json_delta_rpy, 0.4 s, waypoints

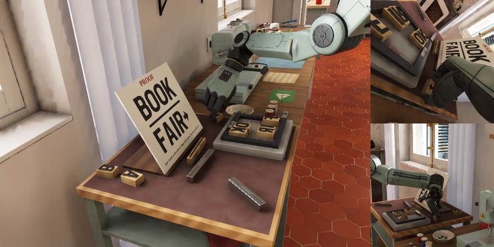R 557 -333 26, 27 -11 -96, 39 92 0, 28, tips 20 23 149, 20 88 150, 8 53 87, -13 49 78. Base. Camera 453 657 484, 20 -88 -44, -98 -19 -6

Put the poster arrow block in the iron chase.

{"arm": {"position": {"x": 0.0, "y": -0.2, "z": 17.6}, "grip": 0.11, "thumb": {"thumb_x": 1.0, "thumb_y": 13.3, "thumb_z": -2.1}, "index": {"index_x": 2.1, "index_y": -13.2, "index_z": -2.1}, "middle": {"middle_x": 0.0, "middle_y": 0.0, "middle_z": -6.3}, "ring": {"ring_x": 0.0, "ring_y": 0.0, "ring_z": -5.2}}}
